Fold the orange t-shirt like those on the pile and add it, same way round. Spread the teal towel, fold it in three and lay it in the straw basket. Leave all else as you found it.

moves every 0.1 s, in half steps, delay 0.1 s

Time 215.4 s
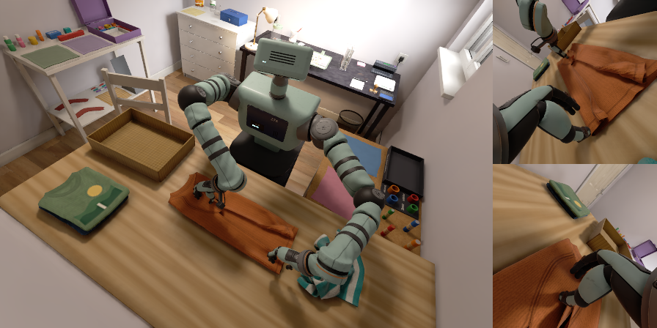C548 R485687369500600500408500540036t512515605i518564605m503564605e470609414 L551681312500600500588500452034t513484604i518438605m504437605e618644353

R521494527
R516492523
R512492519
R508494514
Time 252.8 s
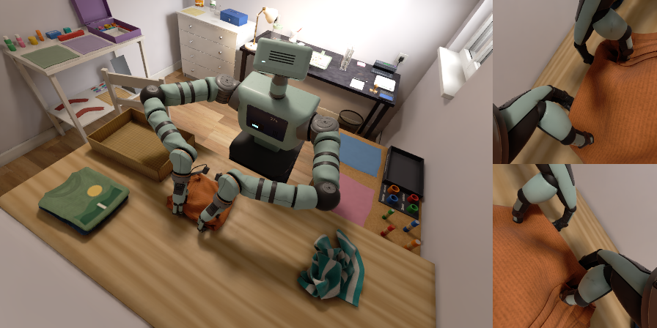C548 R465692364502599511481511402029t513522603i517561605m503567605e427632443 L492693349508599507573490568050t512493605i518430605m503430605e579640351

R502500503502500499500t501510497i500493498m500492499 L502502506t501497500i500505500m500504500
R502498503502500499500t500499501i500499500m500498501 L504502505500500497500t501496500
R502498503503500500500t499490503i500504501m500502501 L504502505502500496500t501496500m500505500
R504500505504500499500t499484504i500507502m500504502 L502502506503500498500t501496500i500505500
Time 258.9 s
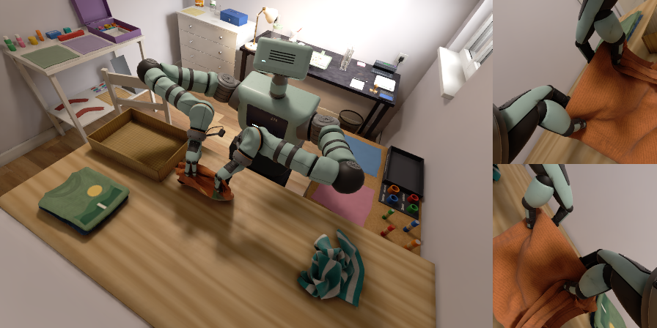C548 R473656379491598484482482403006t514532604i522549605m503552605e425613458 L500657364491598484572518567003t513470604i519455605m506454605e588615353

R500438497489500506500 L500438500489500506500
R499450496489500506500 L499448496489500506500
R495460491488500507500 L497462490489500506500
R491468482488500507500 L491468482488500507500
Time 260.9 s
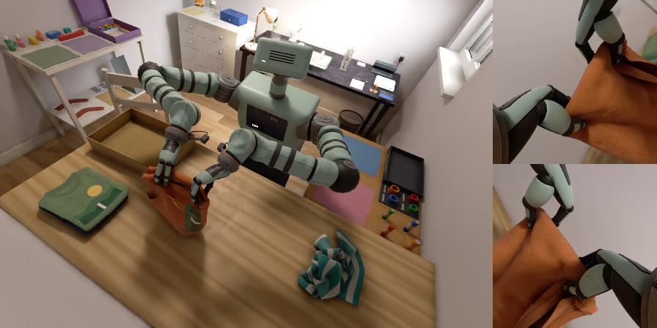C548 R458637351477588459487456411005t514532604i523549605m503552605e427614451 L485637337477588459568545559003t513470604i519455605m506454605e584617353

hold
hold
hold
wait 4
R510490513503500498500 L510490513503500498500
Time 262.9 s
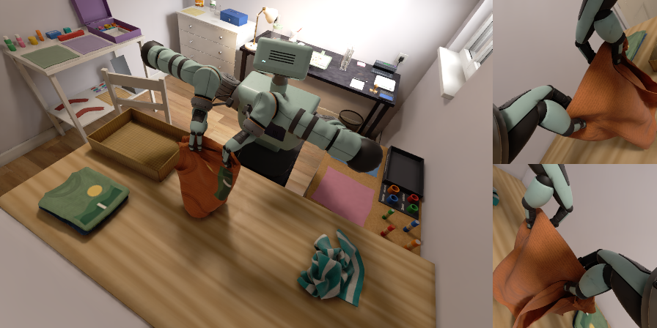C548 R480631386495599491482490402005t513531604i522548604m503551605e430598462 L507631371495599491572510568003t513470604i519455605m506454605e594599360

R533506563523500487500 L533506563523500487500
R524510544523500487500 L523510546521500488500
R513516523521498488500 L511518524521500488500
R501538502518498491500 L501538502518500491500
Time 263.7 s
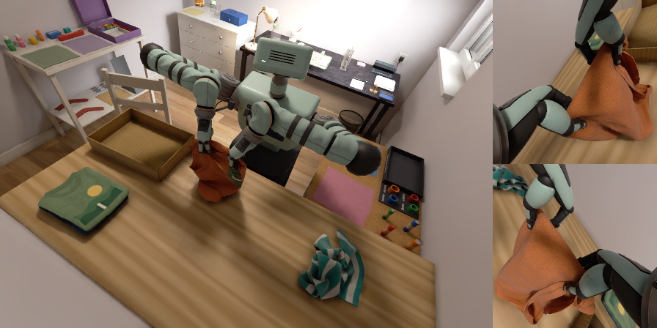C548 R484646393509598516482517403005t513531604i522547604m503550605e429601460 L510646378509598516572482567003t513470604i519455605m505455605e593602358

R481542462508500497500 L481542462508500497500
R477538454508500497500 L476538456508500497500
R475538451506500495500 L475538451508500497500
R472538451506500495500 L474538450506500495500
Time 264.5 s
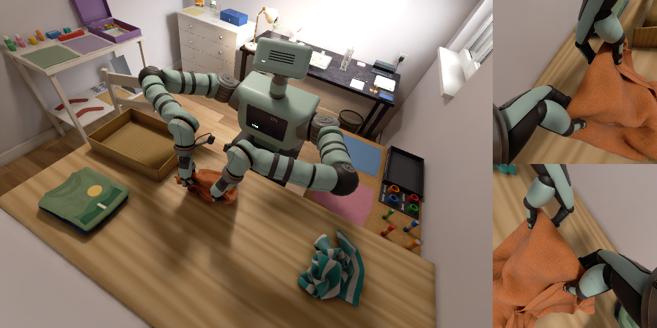C548 R473665373515595528484531406005t513530605i522546604m503550604e429615446 L499665358516595528571469564003t513470604i519455605m505455605e584620352

R479542460503500498500 L479542460503500498500
R479544460503500498500 L479542460504500499500
R481544462504500499500 L479544463504500499500
R481544462504500499500 L481544462503500498500
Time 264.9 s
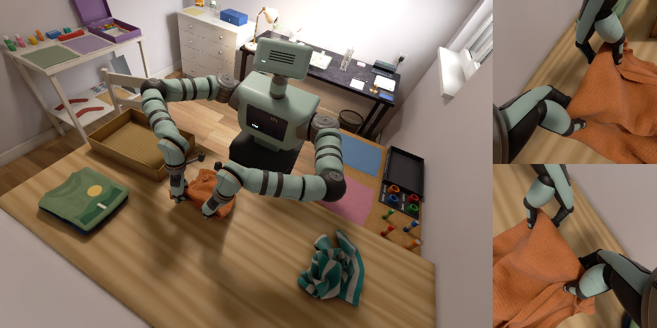C548 R468677362517593532485535407005t513530605i522546604m503550604e432625438 L494677348518593532570465562003t513470604i519455605m505455605e577630352

R479542463503500498500 L481542462503500498500
R481538466505500496500 L480538465504500499500
R484532469506500498500 L484532469504500499500
R488524479 L488522479504498499500
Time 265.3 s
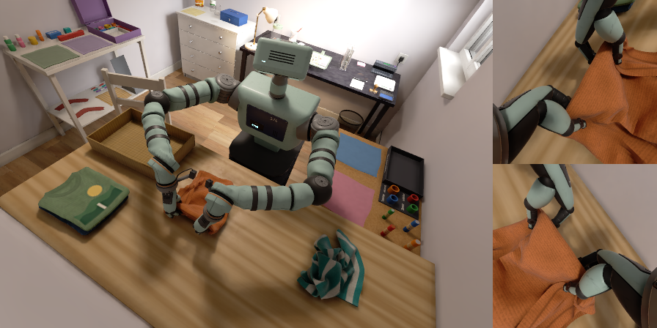C548 R463686354520591537486540409005t513530605i522546604m503550604e436632431 L489686340520591536569461561003t513470604i519455605m505455605e570637353

R493514488502502499500 L495514486
R496506495 L499504496
L500498500
hold
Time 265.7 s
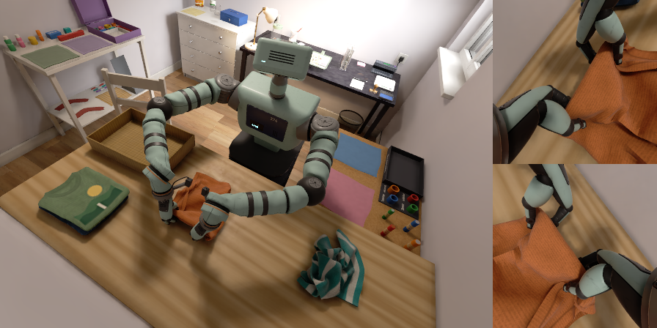C548 R462688352521590537486541410005t513530605i522546604m503550604e438634429 L488689337520591537568460561003t512470604i519455605m505455605e568638354

R502496503
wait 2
L502496503
hold
Ri495487494
R501498502t503526488i495489495m501492497 L502498503t504475489i498516493m499508496
R501500502498500501500t503524489i496490496m501493498 L501500502t502486495i498507497m499503498
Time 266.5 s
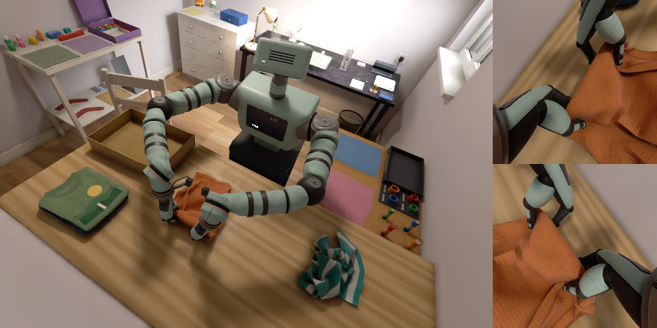C548 R462688352521591537486540410005t513530605i521547604m503550604e438634429 L488689338520591537568460561003t512470604i519455605m506454605e568639354

R503500500t503521491i497491497m500494498 L502502499497500500500t501499500i500497500m499496500
R500502500498500501500t502511496i498496499m500497499 L502502499m498498500
R499502498497500502500t501497500i498505501m500503501 L500500500497500502500t501505500i501492500m498493500
R499500496t500498500i499502501m500500501 L499500498t501502500i500496500m498498500
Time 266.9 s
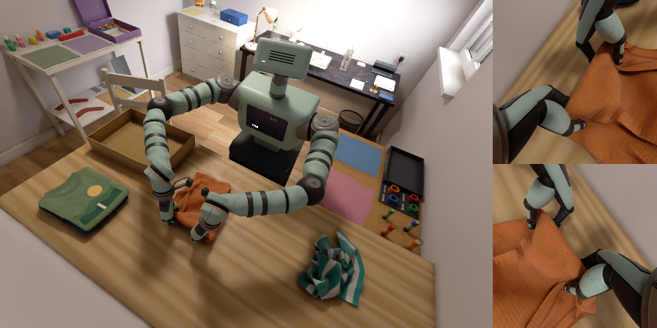C548 R462689352520591536485539409006t512530605i518548605m503550605e438635429 L488689337520591536568461561007t512471604i518451606m504451605e568639354

R498498494498500501500t500493500i500507501m500505501 L499500496498500501500t501507500i500492499m499492500
R496498495497498502500t500496500i500504500m500502500 L498498494497500502500t501502500i500498500m500499500
R496498495t500492499i500507499m500506499 L498498494t500506500i500495500m501494500
R495496494496500501500t500497500i500502500m500502500 L498496494496500501500t500501500i500499500m501499500
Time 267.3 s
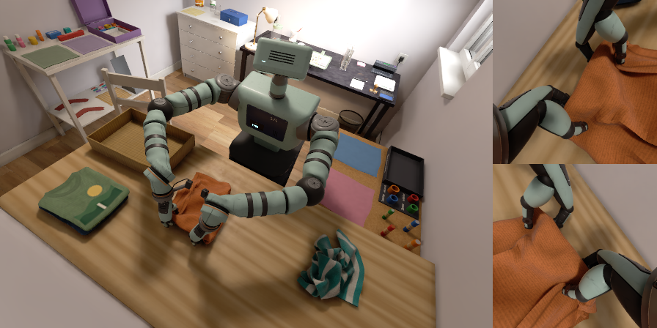C548 R461690350518592535485537408017t512525605i518554606m503554606e438635429 L487690336518592534569463562019t513476604i518444605m503445605e568639354

R495494491494502502500t500496500i500504500m500505500 L495496491494500502500t500507500i500495500m501494500
R494494489491500505500t500499500i500501500m500502500 L494494489491500505500t500502500i500498500m500498500
R492492486488500507500t500494500i500506500m500507500 L493492485489500506500t500506500i500495500m500494500
R488490484488500507500t500498500i500504500m500504500 L492490481488500507500t500501500i500498500m500497500
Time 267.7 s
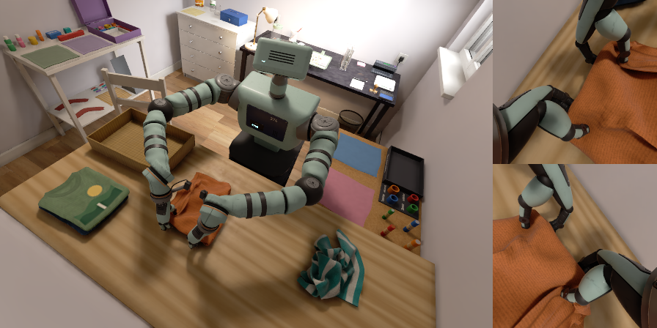C548 R459690347517594530485533407025t512520604i518558605m503558605e438636429 L486690333517594530570467564027t513480604i518441605m504441605e567639355

R488488484488500507500t500495500i500505500m500505500 L494488482488500507500t500506500i500495500m500494500
R492488486488500507500t500499500i500501500m500501500 L495486484488500507500t500501500i500498500m500498500
R494482495488498507500t501494500i500505500m500505500 L501482489486506508500t500506500i500495500m500495500
R498476507485498507500t501499500i500502500m500502500 L509476495487512510500t500501500i500499500m500499500
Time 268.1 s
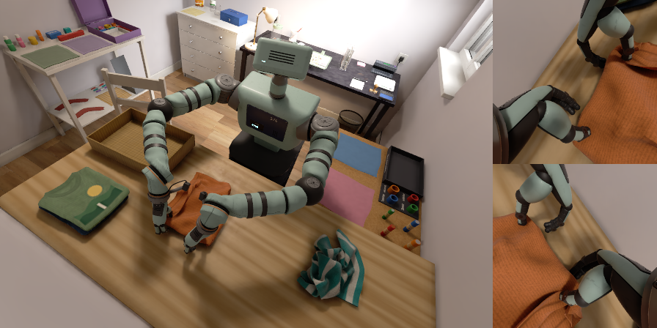C548 R456688343512597522483523404034t512516604i518563605m503563605e438635429 L484688328512597522571476566035t513484604i518437605m503436605e567639354

R502464522485496507500t500494500i500505500m500505500e476478528 L520464502487516510500t500506500i500495500m500495500
R502452539486496508500t500499500i500501500m500500499 L528452506487520510500t500501500i500499500m500501500
R501444553486496508500t500495500i500504500m500504500 L533444510487524510500t500505500i500495500m500496500
R500442558485494507500t500499500i500501500m500501500 L535444513487524510500t500501500i500499500m500500499
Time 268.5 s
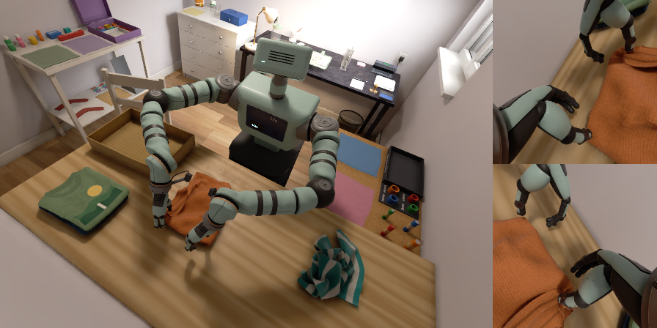C548 R456681347505599511484511402042t513512604i518567605m503567605e432630436 L487681327507599510580489559043t513488605i518433605m503433605e576637352

R501450560486492505500t500497500i500502500m500503500 L533450513489524509500t500503500i500498500m500497500
R503462559491492505500t500499500m500501500 L528460514491524507500t500501500m500499500
R504470558497494502500 L525470513495524504500
R506474556500494500500m500499500 L524476514500524500500
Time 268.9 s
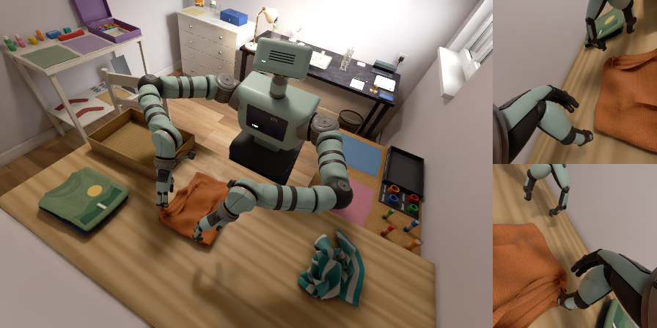C548 R456671359500600500489500401046t513510604i518569605m503569605e425624450 L494671330500600500590500543047t513490605i518431605m503431605e588634350

R509478557502492499500 L522478516501524502500
R511480560502492499500t500501500i500499500 L522478516501526502500t500499500i500501500m500501500
R512480564503492500500 L524480517500526500500
R513482566503492500500 L522484518502524499500
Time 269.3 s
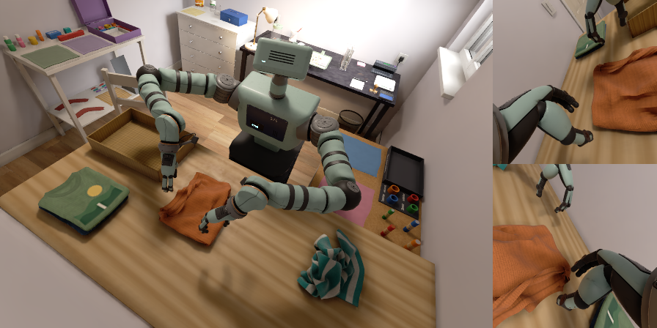C548 R457666372500600499495499400046t513510604i518569605m503568605e421621461 L499666333499600500597501525047t512490605i518431605m503431605e593634349

R515488562502492499500 L520488520502522499500
R515492555502492499500 L516490518500520500500
R512494544 L512494516500516500500
R509496534502496499500 L509496511500510500500
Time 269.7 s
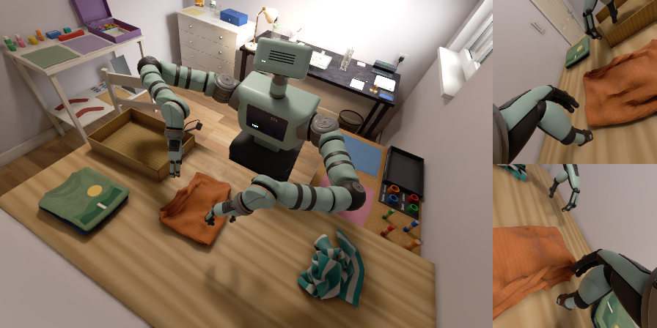C548 R460663385500600499501499400045t513510605i518568605m503568605e420619472 L503664336500600500600500508045t513490605i518432605m503432605e597635349

R506496521 L506496505500506500500
hold
hold
L501498502
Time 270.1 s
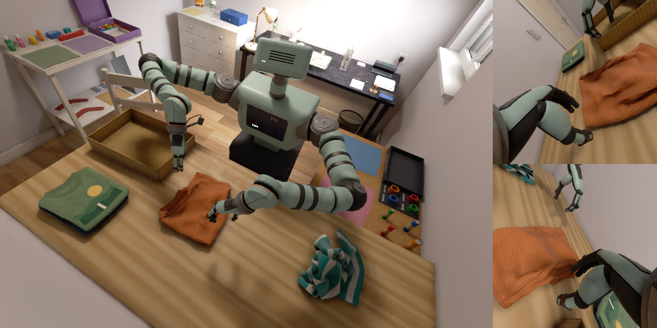C548 R461663390500600500503500400045t513510605i518568605m503568605e419618476 L504663338500600500600500502045t513490605i518432605m503432605e598635349

hold
R502500503500502500500t500502500i500499500 L498498504
R506506505500504500500t500506500i500496500m500498500 L482502506498498501500
R509514508500508500500t500501500i500499500m500499500 L462506509495496504500
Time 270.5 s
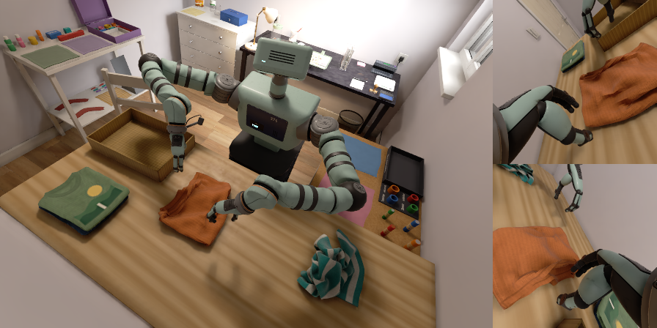C548 R461664390501600500501500400044t513511605i518568605m503568605e419618475 L503664338500600500600500502045t513490605i518432605m503432605e596635349

R511522511498514501500t500507499i500495499m500497499 L441510515491494505500
R517528515500516500500t500499500i500499500m500498500 L426514519489492506500
R517530515500518500500t500499500 L422514520491492507500
R517532515501518502500t500498500 L422514520489492509500
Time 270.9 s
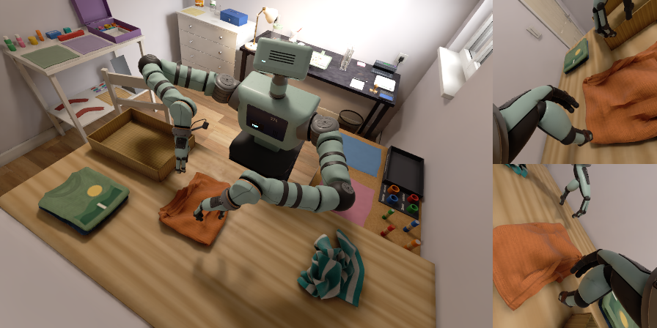C548 R464669392501600500493500400037t513516604i518564605m503566605e419619474 L491666340497600495600503506045t513490605i518432605m503432605e587637350

R518532514500518500500m500499500 L422516520489492509500
R518530514500518500500i500499500 L424514519489492509500
R518530516500516500500t500506500i500496500m500498500 L424516519489492509500
R518528514500516500500t500502500i500498500m500498500e502508476 L424514519489492509500
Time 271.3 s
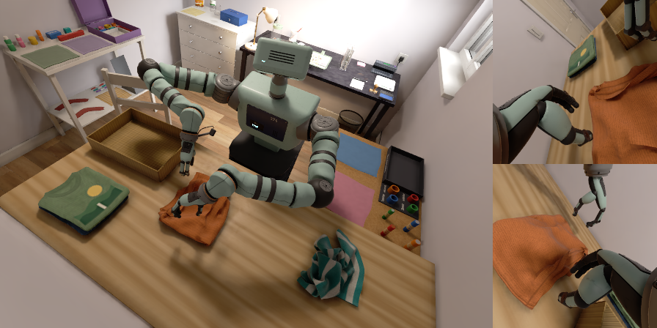C548 R467676395500600500478500402038t513514604i518565605m503565605e419622470 L473670344492599487599509512045t513490605i518432605m503432605e572639353

R517526512501516502500t500507499i500496499e504506469 L432512517489492506500
R514522512501512502500t500499500i500501500m500499500 L445510515492494506500
R512516509500510500500t500499500i500501500m500499500 L459508509492496506500
R508504504 L475500507494496505500
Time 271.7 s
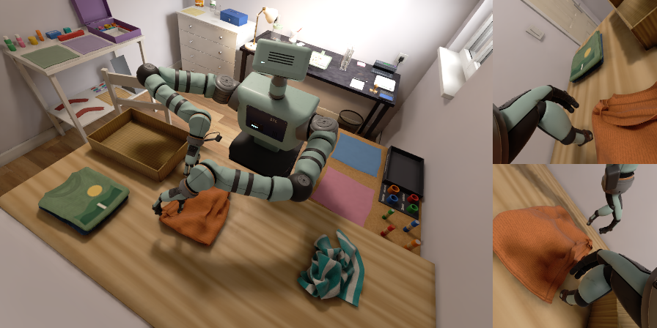C548 R470683398500600500468501405031t513519604i518561605m503563605e420624465 L458674347489597480598514517045t513490605i518432605m503432605e559641358

R506502505500502500500 L492500506
hold
L503496500
hold
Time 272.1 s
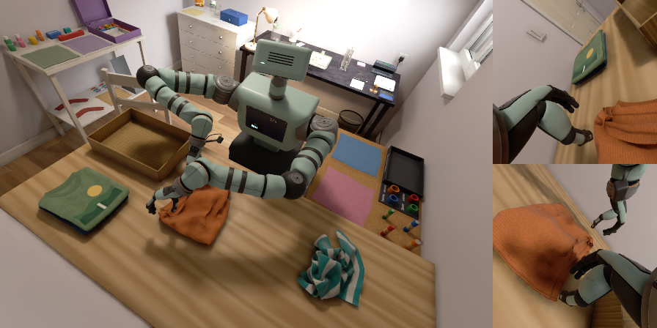C548 R471684398500600500465500406033t513516604i518563605m503562605e420624464 L454675348488597477597517518045t513490605i518432605m503432605e555642360

hold
hold
hold
R504496499
R504498499 L506496501
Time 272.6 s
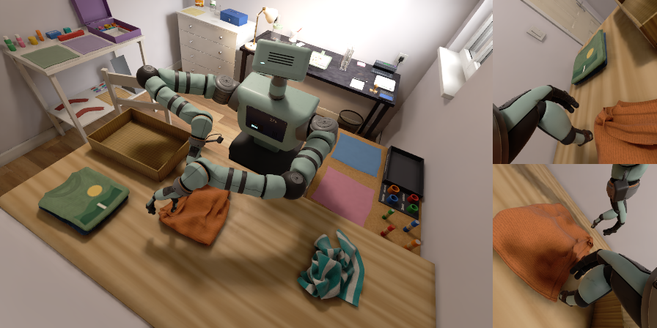C548 R471684398501600500465500406033t513516604i518563605m503562605e420624464 L453675348488597477597517518045t513490605i518432605m503432605e555642360

hold
hold
L501498502504496502500
R504496499 L498498501508490504500
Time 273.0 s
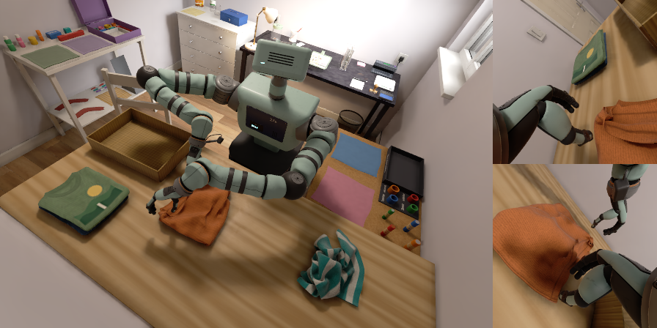C548 R471685398500600500465500406033t513516604i518563605m503562605e420624463 L454675348488597477597517518045t513490605i518432605m503432605e556642360

R504498499 L494500502514484505500
R504500499 L494502502518478506500t500501500i500499500m500499500
R503502498 L494504502519476508500
R503502498 L494506502516476508500t500502500i500498500m500498500
